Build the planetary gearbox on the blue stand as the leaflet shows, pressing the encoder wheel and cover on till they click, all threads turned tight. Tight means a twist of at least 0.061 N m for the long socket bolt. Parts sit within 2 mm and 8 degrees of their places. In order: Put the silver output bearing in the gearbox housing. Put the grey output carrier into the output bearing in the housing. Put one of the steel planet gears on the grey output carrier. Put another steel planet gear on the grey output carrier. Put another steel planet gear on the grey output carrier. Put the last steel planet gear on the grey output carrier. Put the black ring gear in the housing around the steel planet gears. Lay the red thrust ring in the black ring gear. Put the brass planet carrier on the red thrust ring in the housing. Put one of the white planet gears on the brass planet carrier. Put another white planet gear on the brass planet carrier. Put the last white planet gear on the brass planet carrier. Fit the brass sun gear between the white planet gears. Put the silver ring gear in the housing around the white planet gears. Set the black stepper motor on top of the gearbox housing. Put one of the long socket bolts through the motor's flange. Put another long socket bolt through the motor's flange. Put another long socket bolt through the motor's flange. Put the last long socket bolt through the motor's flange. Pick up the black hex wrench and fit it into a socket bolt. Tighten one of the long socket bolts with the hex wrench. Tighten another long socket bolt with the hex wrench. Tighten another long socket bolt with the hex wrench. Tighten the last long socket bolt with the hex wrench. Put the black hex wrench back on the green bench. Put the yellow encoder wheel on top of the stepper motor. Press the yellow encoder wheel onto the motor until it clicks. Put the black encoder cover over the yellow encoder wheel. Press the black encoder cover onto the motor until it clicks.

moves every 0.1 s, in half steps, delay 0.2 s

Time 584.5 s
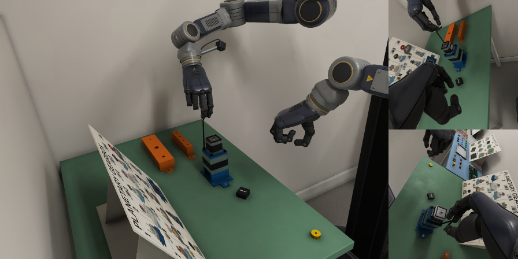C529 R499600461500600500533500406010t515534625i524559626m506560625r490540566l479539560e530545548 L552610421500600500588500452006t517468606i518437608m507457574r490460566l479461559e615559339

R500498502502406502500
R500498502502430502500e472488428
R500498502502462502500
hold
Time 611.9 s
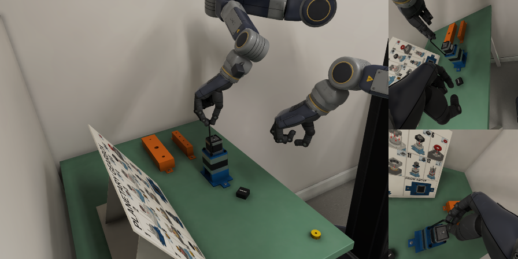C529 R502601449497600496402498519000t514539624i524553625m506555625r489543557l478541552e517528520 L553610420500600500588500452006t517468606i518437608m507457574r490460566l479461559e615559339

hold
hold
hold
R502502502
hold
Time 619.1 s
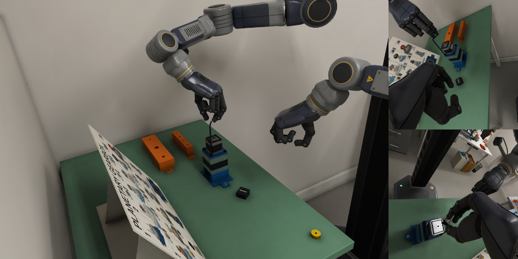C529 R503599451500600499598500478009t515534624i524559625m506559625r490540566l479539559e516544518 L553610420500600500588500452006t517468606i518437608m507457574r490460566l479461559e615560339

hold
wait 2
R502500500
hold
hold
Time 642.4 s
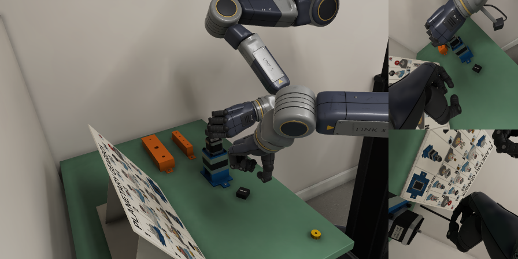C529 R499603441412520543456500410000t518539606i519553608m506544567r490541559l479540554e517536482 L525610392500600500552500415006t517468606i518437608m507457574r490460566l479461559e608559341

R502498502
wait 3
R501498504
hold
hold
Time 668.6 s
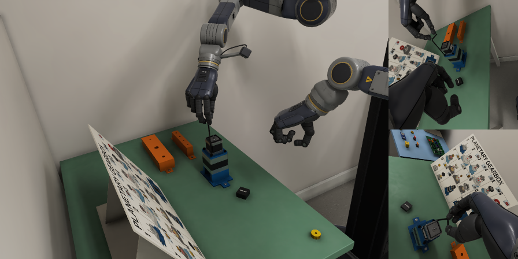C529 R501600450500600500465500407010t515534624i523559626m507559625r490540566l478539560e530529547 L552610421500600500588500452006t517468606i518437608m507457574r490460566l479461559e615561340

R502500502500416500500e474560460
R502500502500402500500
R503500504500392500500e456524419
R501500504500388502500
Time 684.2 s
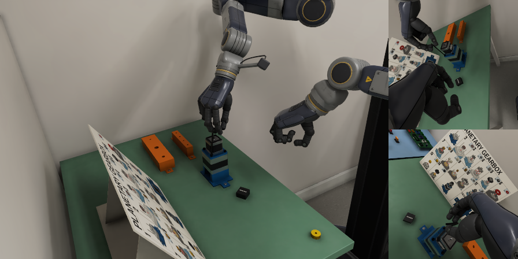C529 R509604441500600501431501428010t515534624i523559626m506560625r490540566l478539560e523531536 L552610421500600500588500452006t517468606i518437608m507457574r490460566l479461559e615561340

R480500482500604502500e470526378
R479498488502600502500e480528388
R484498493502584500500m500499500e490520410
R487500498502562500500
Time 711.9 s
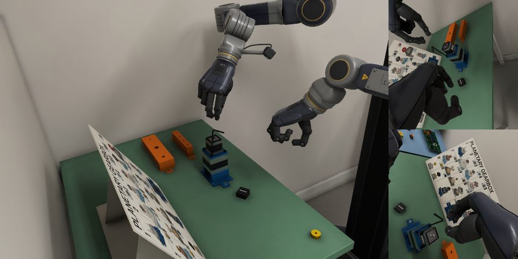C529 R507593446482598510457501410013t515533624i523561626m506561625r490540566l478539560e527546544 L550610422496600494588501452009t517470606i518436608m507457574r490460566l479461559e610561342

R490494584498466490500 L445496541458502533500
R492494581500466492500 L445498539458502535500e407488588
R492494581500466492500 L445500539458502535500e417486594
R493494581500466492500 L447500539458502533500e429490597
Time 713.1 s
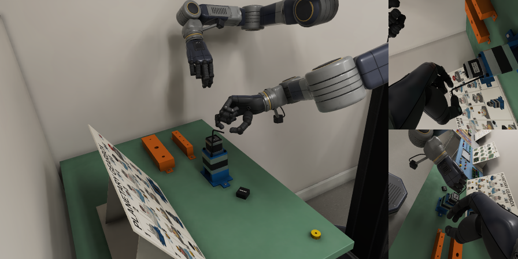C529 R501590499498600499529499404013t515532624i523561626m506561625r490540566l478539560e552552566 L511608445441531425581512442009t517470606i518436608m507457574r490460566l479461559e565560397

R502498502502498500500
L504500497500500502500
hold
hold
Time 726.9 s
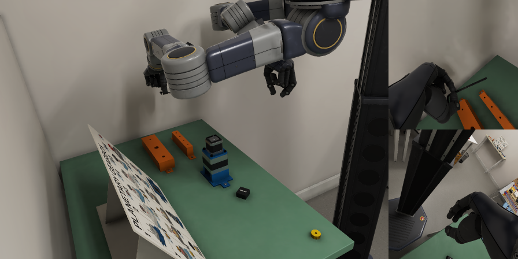C529 R553587459500600500588500452013t515532624i523561626m506561625r490540566l478539560e522546544 L463601507500600500530500405000t518463606i519448608m507456567r490459559l478459554e493551407

R506500497 B501500495
R504500497 B501500496
R506500499500498500500
R504498499
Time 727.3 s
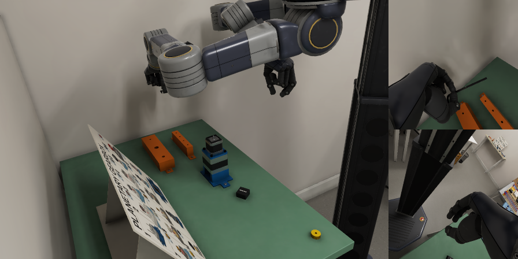C529 R553587459500600500588500452013t515532624i523561626m506561625r490540566l478539560e523546544 L464601510500600500528500404000t518463606i519448608m507456567r490459559l478459554e491551409

hold
hold
L490500492500496500500
L474500481500490500500
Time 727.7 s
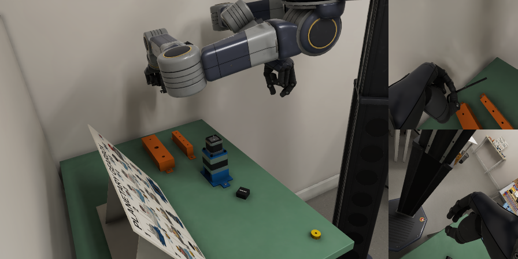C529 R553587459500600500588500452013t515532624i523561626m506561625r490540566l478539560e523546543 L463601510500600500528500404000t518463606i519448608m507456567r490459559l478459554e490551410

L452506465500482500500
L434514454500476500500
L424526448500472500500e507506482
L424536446500470500500
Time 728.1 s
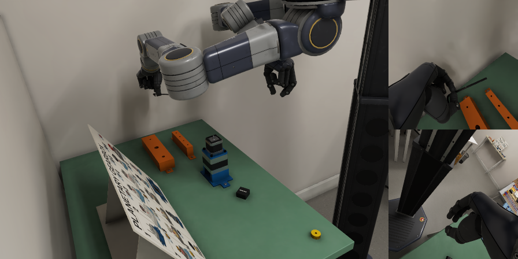C529 R553587459500600500588500452013t515532624i523561626m506561625r490540566l478539560e523546543 L455602504500600500537500407000t518463606i519448608m507456567r490459559l478459554e491551407

L429546449500468502500
L433556452498466502500
L436564455498464502500
L441570461500464500500e503524514
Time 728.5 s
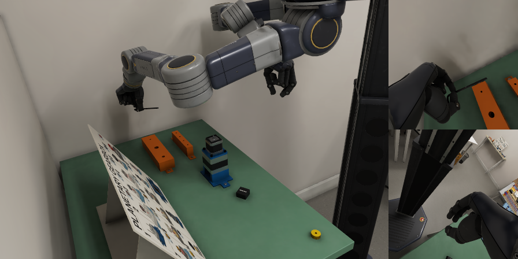C529 R553587459500600500588500452013t515532624i523561626m506561625r490540566l478539560e523546543 L439611493500600501558500418000t518463606i519448608m507456567r490459559l478459554e493554404

L446578462500466500500e502526520
L448580465498468502500t500498500i501504498m500500499r500499500e501534528
L455584468498470502500e502536532
L460578471500472502500e501534538
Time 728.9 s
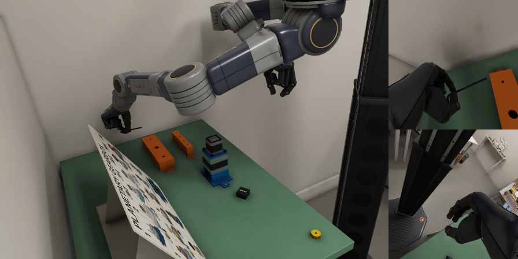C529 R553587459500600500588500452013t515532624i523561626m506561625r490540566l478539560e523546543 L425627483501600500577499436000t518463606i519448608m507456567r490459559l478459554e494560406

L469564478500478502500e503528536
L481548485498484502500
L491534494
L498526498
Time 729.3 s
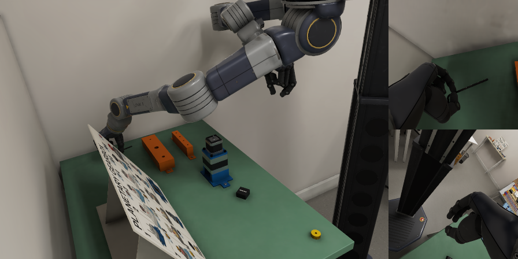C529 R553587459500600500588500452013t515532624i523561626m506561625r490540566l478539560e523546543 L417643477501600500588500452000t518463607i520449608m507456566r490458559l478459554e494567413

L502524502
L502522502
L502522502
L502518502
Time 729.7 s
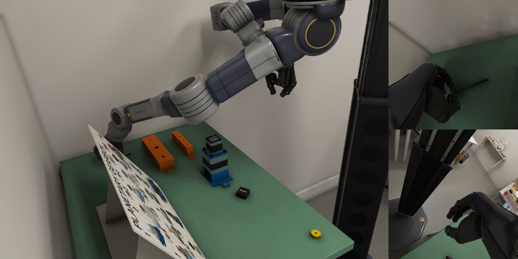C529 R553587459500600500588500452013t515532624i523561626m506561625r490540566l478539560e523546543 L416650477500600500588500453000t518463607i520449608m507456566r490458559l478459554e495570417

L504510501
hold
hold
hold
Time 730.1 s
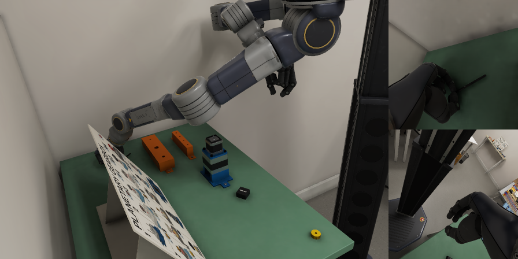C529 R553587459500600500588500452013t515532624i523561626m506561625r490540566l478539560e523546543 L416653477500600500588500453000t517463607i520449608m507456566r490458559l478459554e496573419

hold
hold
L505496505
hold
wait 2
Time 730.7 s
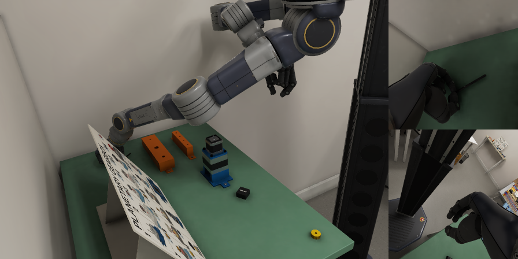C529 R553587459500600500588500452013t515532624i523561626m506561625r490540566l478539560e523546543 L416653477500600500588500453000t517463607i520449608m507456566r490458559l478459554e496573419

Li500502498
Lt500499500i500501500
Lt500501500i500499500
Lt500503500i500498500
Lt500504500i500496500
Lt500506500i500491500m500500501r500500501l500500501
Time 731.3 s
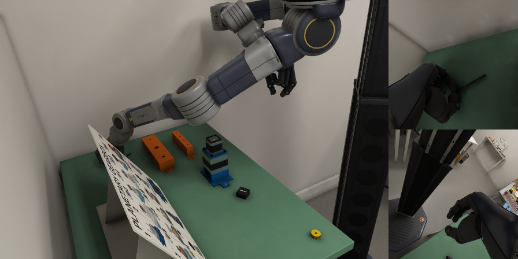C529 R553587459500600500588500452013t515532624i523561626m506561625r490540566l478539560e523546543 L416653477500600500588500453000t517463607i520448609m507456566r490458559l478459554e496573419

Lt500505501i499491500m500501504r500500502l500500502
Lt500502500i498493500m500500506
Li498497500m500500506r500500502l500500502
Lr500500502
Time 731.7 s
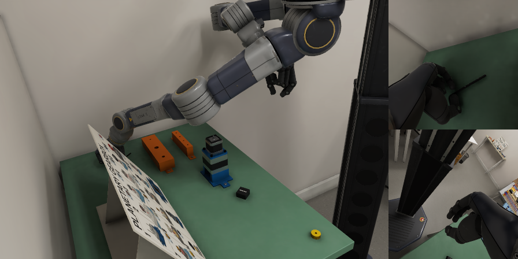C529 R553587459500600500588500452013t515532624i523561626m506561625r490540566l478539560e523546543 L416653477500600500588500453006t517469607i520440608m507456567r490458560l478459555e496573419

L504494501m499500502l500500502
L504484501r500500502
L502472502m500500501
L502460500r500500502l500501501
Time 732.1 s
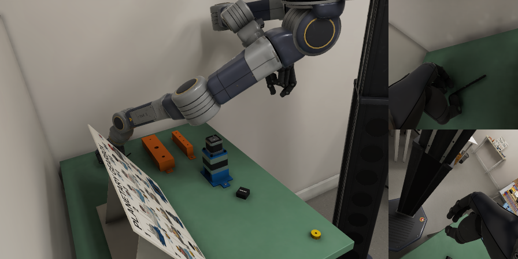C529 R553587459500600500588500452013t515532624i523561626m506561625r490540566l478539560e523546543 L416653477500600500588500453007t517469607i518437608m507456573r490458563l478459557e496572419

L506448499r500501501e491472475
L515436495500496500500r500501501l501501501e491464463
L530430488500492500500r500501501e498464449
L550432476500486500500e509468433
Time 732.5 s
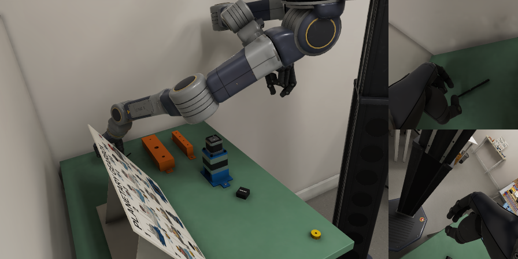C529 R553587459500600500588500452013t515532624i523561626m506561625r490540566l478539560e523546543 L416645477500600500588500453007t517469607i518437608m506456574r490458565l478460559e494569415

L569438466500480500500e516474427
L576442463500478498500e523478430
L578442462500478498500e525482438
L578444462500478498500e526482444
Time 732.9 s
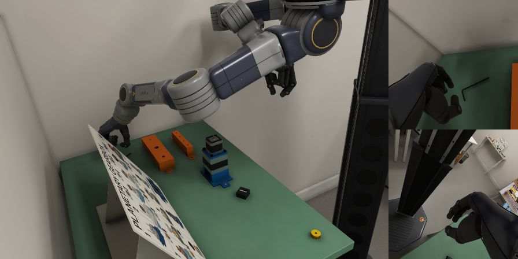C529 R553587459500600500588500452013t515532624i523561626m506561625r490540566l478539560e523546543 L426631472499600500593501463007t517469607i518437608m507456574r490459566l479460559e496561400

L576444463500478498500e525480450
L576444463500478498500e526484456
L576444463500478498500e526484458
L576446463500478498500e524482465
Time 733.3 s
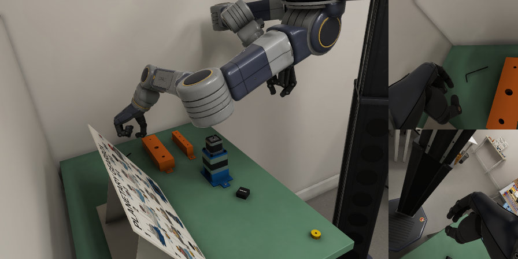C529 R553587459500600500588500452013t515532624i523561626m506561625r490540566l478539560e523546544 L442619464499600500598501479007t517469607i518437608m507456574r490459566l479460559e502557387

L571450466500480498500e522484469
L560458472500484498500e517484480
L547466479498486498500
L532476486498490498500
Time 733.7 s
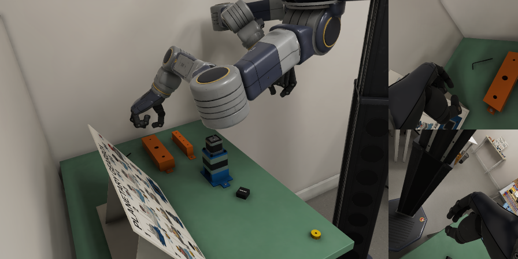C529 R553587459500600500588500452013t515532624i523561626m506561625r490540566l478539560e523546544 L458607455499600501600501495007t517469607i518437608m507456574r490459566l479460559e509554378

L521486494
L510494498500498498500
hold
L502498502
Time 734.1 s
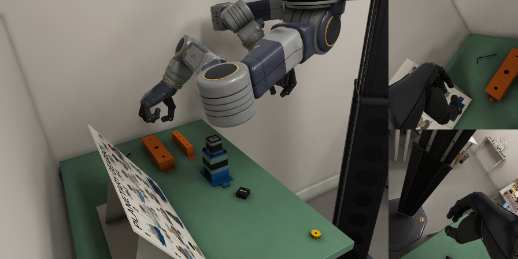C529 R553587459500600500588500452013t515532624i523561626m506561625r490540566l478539560e523546544 L465602452499600500600501502007t517469607i518437608m507456574r490459566l479460559e511552375

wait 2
R501500504 B500500501
R499500504500502500500 B499500503
R499500506 B498500505
R498498509500502500500 B497501506
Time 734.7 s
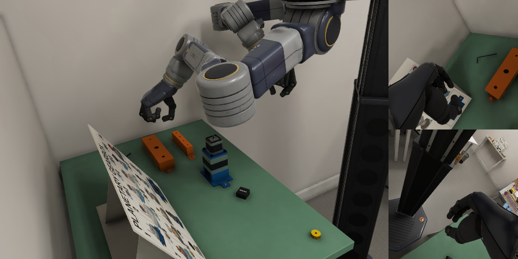C529 R553587459500600500588500452013t515532624i523561626m506561625r490540566l478539560e523546544 L465602452500600500600500503007t517469607i518437608m507456574r490459566l479460559e511552375

R496498511500504500500 B496501508
R494500511500504500500 B495501509
R492500512500504500500 B495501511
R491498516500506500500 B494501513
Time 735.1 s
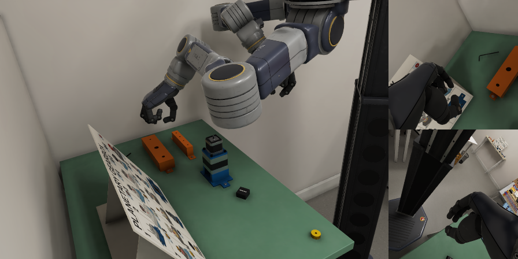C529 R552587459501600500588500452013t515532624i523561626m506561625r490540566l478539560e523546544 L467602448500600500600500504007t517469607i518437608m507456574r490459566l479460559e514552373

R487498519500506500500 B494501514
R487500519500506502500 B493501515
R487500519500506502500 B492501517
R486500521500508500500 B492502519
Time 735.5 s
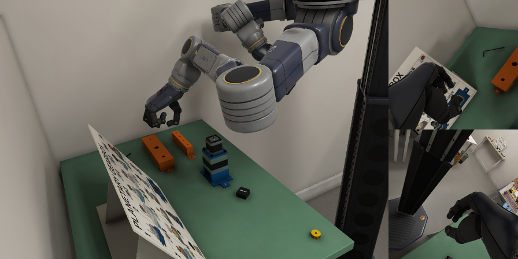C529 R552587459501600500588499452013t515532624i523561626m506561625r490540566l478539560e523547544 L470602442500600500600500508007t517469607i518437608m507456574r490459566l479460559e519552369

R484498523500508500500e509498535 B492502520
R482500524500508500500e509494535 B491502520
R481500526500508500500 B490501521
R483498526500508500500 B490501522
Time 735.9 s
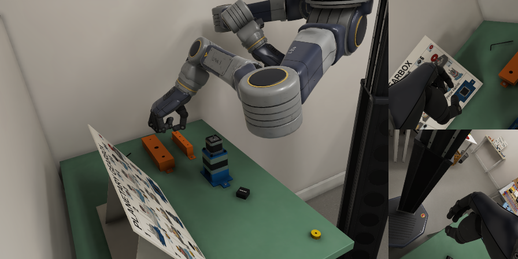C529 R552587459500600500588500452013t515532624i523561626m506561625r490540566l478539560e524547544 L475602434500600500599500514007t517469607i518437608m507456574r490459566l479460559e528552363

R483498528500510500500 B490502523
R481500528500510502500 B489502523
R479500527500510502500 B489502523
R479500529500510500500 B489502524
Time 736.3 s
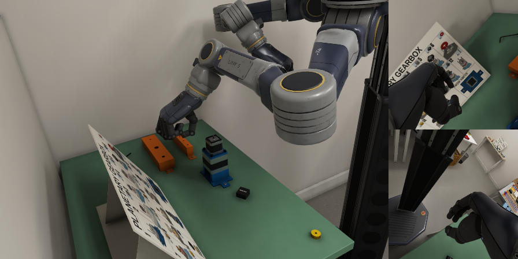C529 R552587460501600500588499452013t515532624i523561626m506561625r490540566l478539560e525547544 L482602424500600500598500520007t517469607i518437608m507456574r490459566l479460559e540552356

R480500531500510500500 B489502525
R479498529500510500500 B489502525
R479498529500510500500e513494536 B489502524
R479500529500508500500e513494536 B489502524
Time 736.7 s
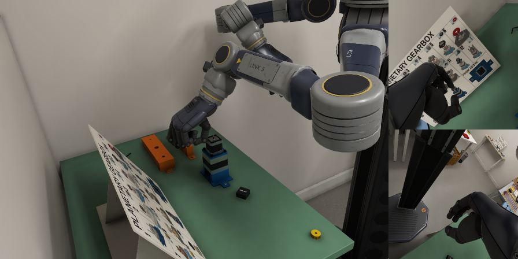C529 R552587460500600500587500451013t515532624i523561626m506561625r490540566l478539560e527548544 L490602413500600500596500527007t517469607i518437608m507456574r490459566l479460559e553552350

R479500529500508500500e514504532 B489502524
R479500529500510500500e514504532 B489502523
R481500528500510502500 B490501522
R483500528500508502500 B490501522
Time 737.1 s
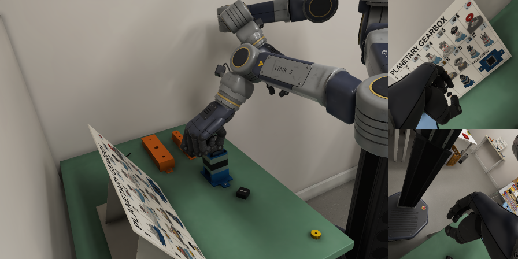C529 R552587459501600500588499452013t515532624i523561626m506561625r490540566l478539560e529548544 L499602403500600500594500534007t517469607i518437608m507456574r490459566l479460559e566552345

R481498526500508500500 B490502522
R480500524500508500500 B491502521
R484500522500508500500 B492501519
R484500522502508500500 B492501518
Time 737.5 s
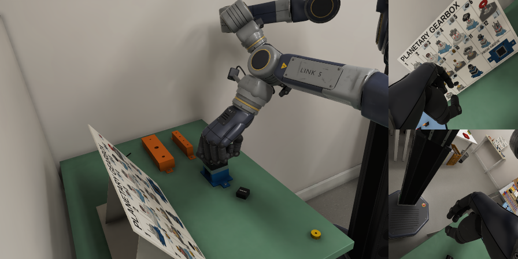C529 R552587460500600500588500452013t515532624i523561626m506561625r490540566l478539560e531549544 L507602394500600500591500541007t517469607i518437608m507456574r490459566l479460559e579552341

R486498521500508500500 B492502517
R488498521500506500500 B493502516
R489498516500506500500 B493501515
R489500514500506500500 B494501513
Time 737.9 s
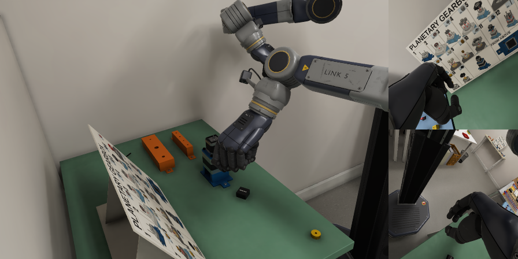C529 R552587460500600500587500451013t515532624i523561626m506561625r490540566l478539560e532549544 L515602388500600500589500546007t517469607i518437608m507456574r490459566l479460559e589552338

R491500514 B495501511
R493500514500504500500e505490513 B496501510
R494500511e504490511 B496500509
R496498509500502502500e504498507 B497500507
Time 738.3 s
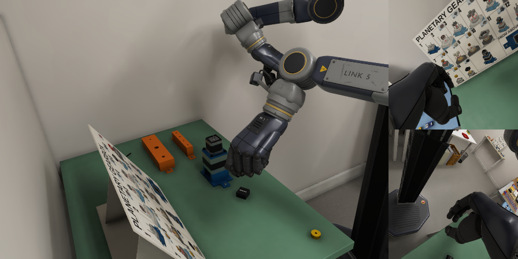C529 R552587460501600500587499452013t515532624i523561626m506561625r490540566l478539560e533550544 L521602383500600500587500549007t517469607i518437608m507456574r490459566l479460559e597552337

R497498507 B498501505
R499500506500502500500 B498501503
hold
hold
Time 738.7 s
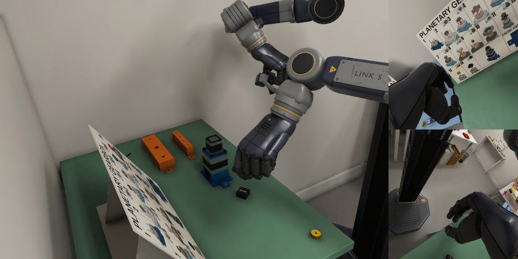C529 R552587460500600500588500452013t515532624i523561626m506561625r490540566l478539560e534549544 L524602381500600500586500551007t517469607i518437608m507456574r490459566l479460559e601552336

hold
hold
hold
hold
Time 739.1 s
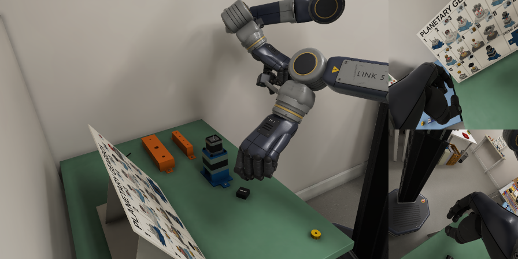C529 R552587460500600500587500451013t515532624i523561626m506561625r490540566l478539560e534549544 L525602380500600500586500551007t517469607i518437608m507456574r490459566l479460559e602552336

Li500500501
Lt501505506i499493508m499500508
Lt501516515i500478516m498492528
Lt500531517i504465515m497466546
Lt499533510i505470507m500443540
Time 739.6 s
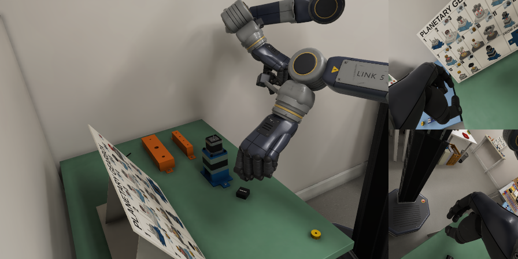C529 R552587460500600500587500451013t515532624i523561626m506561625r490540566l478539560e534549544 L525602380500600500586500551012t518472611i517432614m506457580r490459566l479460559e602552336

Lt498525502i505484500m501454521
Lt498512499i503493498m503472503
Lt498506498m501487499
hold
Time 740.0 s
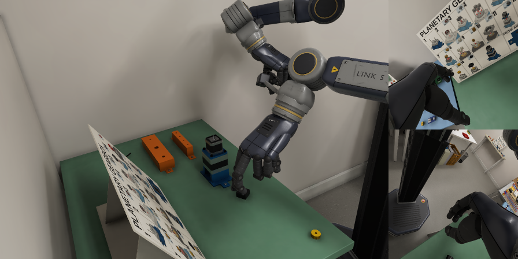C529 R552587460500600500587500451013t515532624i523561626m506561625r490540566l478539560e534549544 L525602380500600500586500551093t517509624i522397625m505403626r490459566l479460559e602552336

Lm500496500
Lt500501500
hold
hold
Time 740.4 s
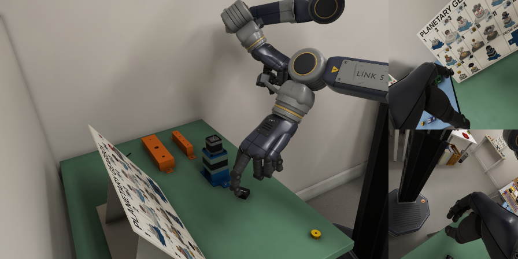C529 R552587460500600500587500451013t515532624i523561626m506561625r490540566l478539560e534549544 L525602380500600500586500551096t515512623i523396625m506394625r490459566l479460559e602552336

R487500507500504500500 L513512504500496500500t500488501i500508500m500509500
R470502514500508500500 L527528505500490500500i500512500m500512500
R448504525500514500500 L546548507500484500500t500488501i500511500m500512500
R429506532500518500500e516500528 L559566509500480500500t500487500i501511500m500512500e520540506
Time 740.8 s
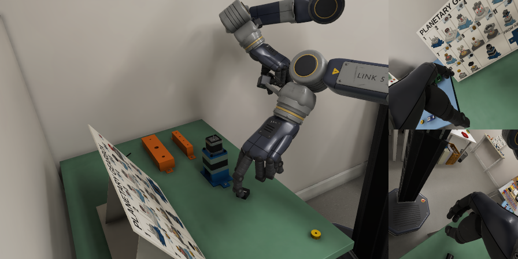C529 R550587460500600500586500450013t515532624i523561626m506561625r490540566l478539560e534549544 L526604381500600500585500553091t515506624i523402626m506399625r490459566l479460559e602553336

R416506537500522500500e516496528 L569578511500476500500t500487500i500512500m500512500e524546508
R408506541500524502500e512498522 L573582510500474500500t500489500i500512500m500512500e527550511
R406508541500524502500e509498515 L573582510500474500500t500489500i500512500m500512500
R408508539500524502500e506498509 L573582510500474500500t500490500i500505500m500511500
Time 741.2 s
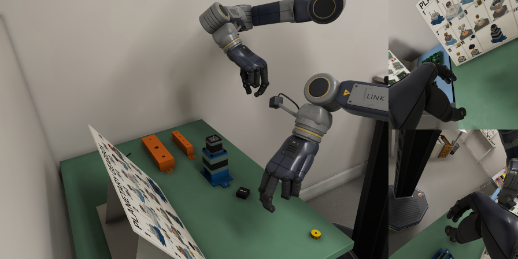C529 R534588467501600500578499438013t515532624i523561626m506561625r490540566l478539560e538550550 L539619382500600500575500566059t515490624i524417625m506414625r490459566l479460559e607561337

R408508539500524502500e503496506 L571578510500476500500t500497500i500505500m500505500
R406508541500526502500e498494498 L565570508500478500500t500498500i500503500m500504500
R406506541500526500500e495494493 L548552505500482498500t500499500i500502500
R406506539500524500500e489492484 L531534504498488498500t500487498i500506499m500507498r500500498l500500499
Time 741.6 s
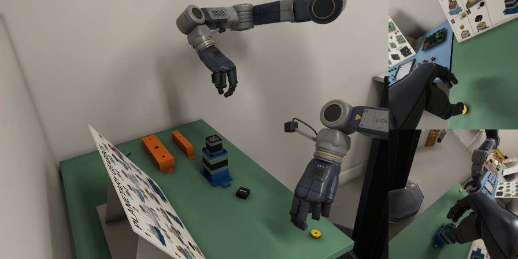C529 R513590476500600500565500424013t515532624i523561626m506561625r490540566l478539560e539549552 L555636384499600501561500579041t515481624i524426625m506426625r490459566l479460559e614572341

R406508539500524502500 L515516503t500497500i500502500m500501500r500500501l500501500
R407508537500524502500 Lt500501500i500499500r500500501
R415506535500522502500 Ll500500501
R425504531502520502500
